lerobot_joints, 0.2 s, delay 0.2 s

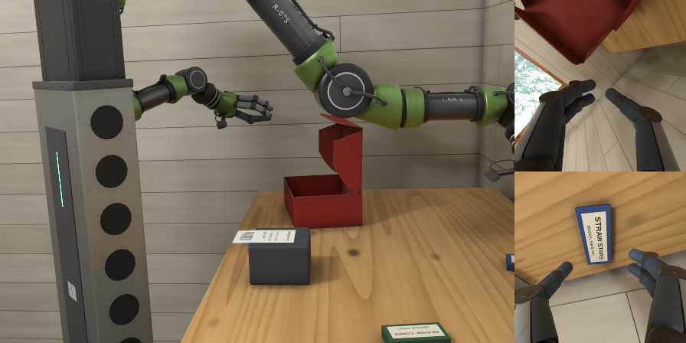R joints 36 30 59 -41 -94 -64, 507 -629 861, 12 -19 -97, 84 54 0, 80, tips 0 -49 145, 12 48 147, -12 48 147. L joints 8 -28 134 9 -53 -79, 466 160 1034, 75 -61 -27, 36 71 -61, 14, tips 0 16 146, 12 -15 147, -12 -15 146. Torso joints 687. Base. Camera -513 -1129 1187, 58 79 -19, 80 -60 -4
{"right_j1.pos": 35.6, "right_j2.pos": 30.3, "right_j3.pos": 58.6, "right_j4.pos": -41.2, "right_j5.pos": -93.7, "right_j6.pos": -64.2, "right_grip.pos": 64, "right_thumb_x.pos": 0.0, "right_thumb_y.pos": -49.1, "right_thumb_z.pos": 145.2, "right_index_x.pos": 11.5, "right_index_y.pos": 48.2, "right_index_z.pos": 146.6, "right_middle_x.pos": -11.5, "right_middle_y.pos": 48.3, "right_middle_z.pos": 146.6, "left_j1.pos": 7.7, "left_j2.pos": -28.5, "left_j3.pos": 134.0, "left_j4.pos": 8.6, "left_j5.pos": -52.5, "left_j6.pos": -79.0, "left_grip.pos": 11, "left_thumb_x.pos": 0.0, "left_thumb_y.pos": 16.1, "left_thumb_z.pos": 145.8, "left_index_x.pos": 11.5, "left_index_y.pos": -14.9, "left_index_z.pos": 146.9, "left_middle_x.pos": -11.5, "left_middle_y.pos": -14.8, "left_middle_z.pos": 146.5, "t1.pos": 687.3, "forward.pos": 0.0, "left.pos": 0.0, "turn_left.pos": 0.0}

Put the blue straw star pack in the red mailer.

{"right_j1.pos": 35.9, "right_j2.pos": 30.3, "right_j3.pos": 52.0, "right_j4.pos": -41.1, "right_j5.pos": -88.6, "right_j6.pos": -60.1, "right_grip.pos": 57, "right_thumb_x.pos": 0.0, "right_thumb_y.pos": -44.2, "right_thumb_z.pos": 145.2, "right_index_x.pos": 11.5, "right_index_y.pos": 45.2, "right_index_z.pos": 146.6, "right_middle_x.pos": -11.5, "right_middle_y.pos": 45.3, "right_middle_z.pos": 146.6, "left_j1.pos": 7.6, "left_j2.pos": -28.5, "left_j3.pos": 134.0, "left_j4.pos": 8.4, "left_j5.pos": -52.6, "left_j6.pos": -78.9, "left_grip.pos": 11, "left_thumb_x.pos": 0.0, "left_thumb_y.pos": 15.9, "left_thumb_z.pos": 145.8, "left_index_x.pos": 11.5, "left_index_y.pos": -15.3, "left_index_z.pos": 147.2, "left_middle_x.pos": -11.5, "left_middle_y.pos": -15.3, "left_middle_z.pos": 147.1, "t1.pos": 687.3, "forward.pos": -0.1, "left.pos": 0.1, "turn_left.pos": 0.0}
